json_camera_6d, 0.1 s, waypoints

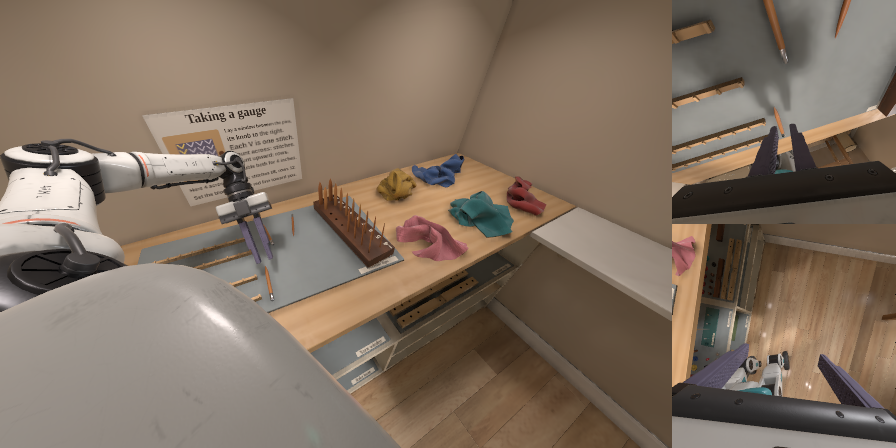R 344 241 49, 7 66 75, 51 62 -60, 128. L -200 90 619, 31 94 12, 93 -33 15, 22. Base. Head 42 41. Camera 545, 0 -75 -66
{"right": {"position": [0.344, 0.241, 0.049], "rotation": [0.859, -0.423, 0.287, 0.506, 0.624, -0.595], "gripper": 0.128}, "left": {"position": [-0.200, 0.090, 0.619], "rotation": [-0.185, -0.065, 0.981, 0.931, -0.330, 0.154], "gripper": 0.022}, "base": [0.000, 0.000, 0.000], "head": [0.740, 0.719]}

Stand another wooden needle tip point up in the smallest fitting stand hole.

{"right": {"position": [0.345, 0.241, 0.049], "rotation": [0.856, -0.426, 0.293, 0.512, 0.617, -0.598], "gripper": 0.128}, "left": {"position": [-0.201, 0.094, 0.620], "rotation": [-0.243, -0.022, 0.970, 0.930, -0.291, 0.226], "gripper": 0.022}, "base": [0.000, 0.000, 0.000], "head": [0.738, 0.720]}
